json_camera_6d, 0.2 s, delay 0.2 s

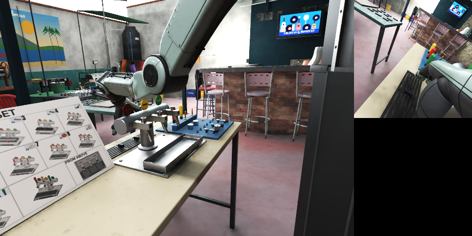R -237 46 980, -6 94 33, 48 -26 84, 115, tips 20 -24 141, 27 136 145, 5 137 144, -16 137 139. Base. Camera 1149, -4 -97 -25
{"arm": {"position": [-0.237, 0.046, 0.980], "rotation": [-0.877, -0.201, 0.436, 0.477, -0.261, 0.839], "gripper": 0.115, "thumb": [0.020, -0.024, 0.141], "index": [0.027, 0.136, 0.145], "middle": [0.005, 0.137, 0.144], "ring": [-0.016, 0.137, 0.139]}, "base": [0.000, 0.000, 0.000]}

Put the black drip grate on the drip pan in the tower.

{"arm": {"position": [-0.235, 0.078, 0.987], "rotation": [-0.874, -0.210, 0.439, 0.483, -0.258, 0.837], "gripper": 0.115, "thumb": [0.020, -0.024, 0.141], "index": [0.028, 0.140, 0.142], "middle": [0.005, 0.137, 0.144], "ring": [-0.016, 0.137, 0.139]}, "base": [0.000, 0.000, 0.000]}
